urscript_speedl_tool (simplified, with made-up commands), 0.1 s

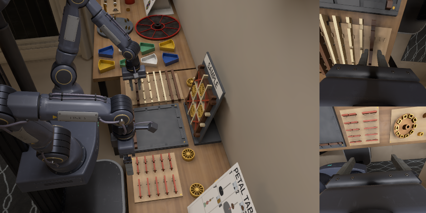R -128 834 585, 0 100 0, 13 0 -99, 110. L -152 1018 1130, 0 100 0, -99 0 -14, 26. Base. Camera 1073, -2 72 70, 100 3 0

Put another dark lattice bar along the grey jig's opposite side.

right: speedl(in_tool([0.000, -0.004, -0.001, 0.00, 0.00, 0.00]), a=5)
right: rq_move(0)
left: speedl(in_tool([-0.089, -0.007, 0.008, 0.00, 0.00, 0.00]), a=5)
left: rq_move(194)
set_base([0.000, 0.000, 0.00])
